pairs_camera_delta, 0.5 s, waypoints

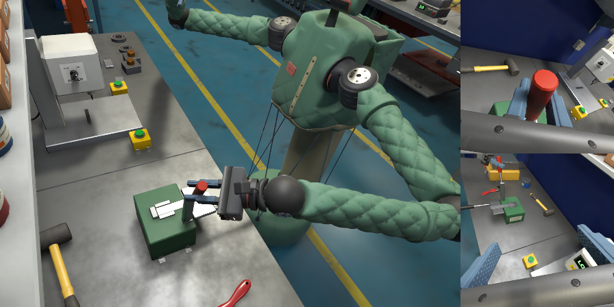R -221 -522 967, -18 93 -30, -84 -31 -45, 110. L -88 85 676, -97 -3 22, 13 -87 47, 23. Camera 851, 11 -71 -69

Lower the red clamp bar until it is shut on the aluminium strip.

R: position x=+0 y=-1 z=+1 rotation rx=-0.1 ry=+0.0 rz=+0.1 | L: position x=-30 y=-52 z=+39 rotation rx=-17.4 ry=+4.9 rz=-7.4 grip=-23
